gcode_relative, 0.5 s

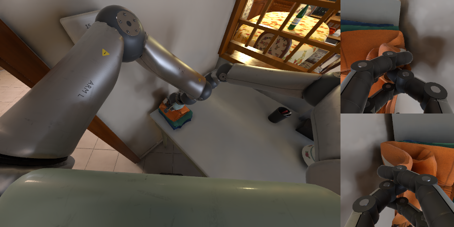R 649 -59 176, 38 45 -81, -59 -55 -59, 0, tips 0 6 142, 23 -15 139, 0 19 153, -23 -14 139. L 566 29 177, 45 38 -80, 55 59 59, 0, tips 0 -5 140, 23 9 140, 0 -17 150, -23 9 140. Base. Head 3 56. Camera 127 2 723, 56 3 -83, 5 -100 0

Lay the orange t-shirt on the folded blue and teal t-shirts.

T1 G91 G1 X-7.5 Y-8.7 Z-13.2 A-1.9 B1.2 C0.0 S0.0
T2 G91 G1 X-7.8 Y-7.5 Z-13.6 A-1.2 B1.6 C0.0 S0.0
